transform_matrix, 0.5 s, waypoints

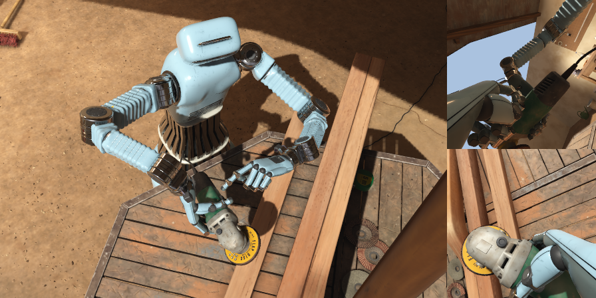R 641 -237 1024, 35 91 -23, 19 -31 -93, 83, tips 16 38 128, 24 141 127, 6 133 128, -12 134 122, -28 140 104. L 599 -136 991, 31 -68 -66, 14 72 -68, 0, tips 35 -119 86, 32 -167 127, 6 -62 69, -9 -58 63, -22 -57 57. Camera 1103 -546 2201, -46 30 -83, 53 85 1
right matrix: 0.917 0.192 0.350 0.641 -0.281 -0.311 0.908 -0.237 0.283 -0.931 -0.231 1.024; gripper: 0.083; thumb: 0.016 0.038 0.128; index: 0.024 0.141 0.127; middle: 0.006 0.133 0.128; ring: -0.012 0.134 0.122; little: -0.028 0.140 0.104
left matrix: -0.939 0.143 0.312 0.599 -0.118 0.720 -0.684 -0.136 -0.323 -0.679 -0.660 0.991; gripper: 0.000; thumb: 0.035 -0.119 0.086; index: 0.032 -0.167 0.127; middle: 0.006 -0.062 0.069; ring: -0.009 -0.058 0.063; little: -0.022 -0.057 0.057

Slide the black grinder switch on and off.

right matrix: 0.919 0.183 0.349 0.640 -0.281 -0.316 0.906 -0.237 0.276 -0.931 -0.239 1.028; gripper: 0.068; thumb: 0.016 0.052 0.129; index: 0.024 0.126 0.129; middle: 0.007 0.123 0.126; ring: -0.012 0.129 0.122; little: -0.028 0.133 0.107
left matrix: -0.938 0.144 0.315 0.611 -0.119 0.720 -0.684 -0.146 -0.326 -0.679 -0.658 0.991; little: -0.021 -0.057 0.057
